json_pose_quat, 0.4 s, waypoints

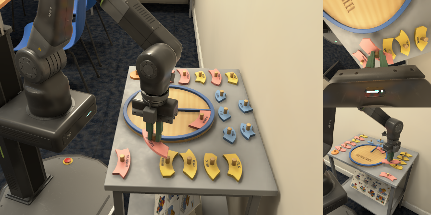R 496 -121 74, 0 0 -100, 100 0 0, 12. Camera 747 -783 681, -27 77 -59, 94 34 2
{"arm": {"position": [0.496, -0.121, 0.074], "rotation": [0.001, -0.707, -0.707, 0.003], "gripper": 0.012}}

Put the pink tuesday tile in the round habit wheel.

{"arm": {"position": [0.512, -0.059, 0.074], "rotation": [0.000, -0.411, -0.912, -0.001], "gripper": 0.008}}
